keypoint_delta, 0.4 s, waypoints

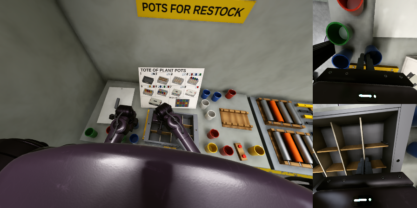R 35 694 243, 0 100 0, -99 0 14, 2. L -151 688 235, 0 100 0, 13 0 99, 5. Base. Camera 753, 0 86 50, 100 0 0

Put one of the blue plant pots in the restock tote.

R499512500523501497478501504 L500502501498499493500499503 B500500500
